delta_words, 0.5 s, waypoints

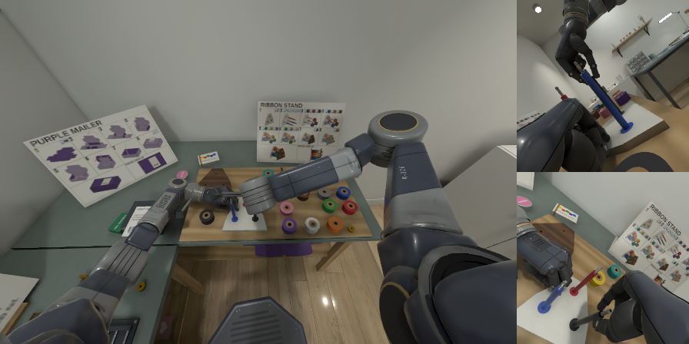R -14 506 327, 0 100 0, 1 0 100, 3, tips 13 33 125, 16 59 125, 7 45 63, -10 42 56, -22 42 51. L -93 616 366, 65 76 -7, -75 65 9, 0, tips 21 -44 80, 17 -51 125, 6 -44 75, -10 -40 66, -23 -38 59. Base. Camera 643, 0 73 68, 100 0 0

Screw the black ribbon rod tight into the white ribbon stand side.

R right 3 down 1 near 1 tipnear 1 ccw 54 open 5t502497499i500504499m500500504r500497503l501497503 L right 2 down 13 near 1 tipnear 1 tipleft 1t500500500i501505498m500500500r500500500l500500500 B500500500
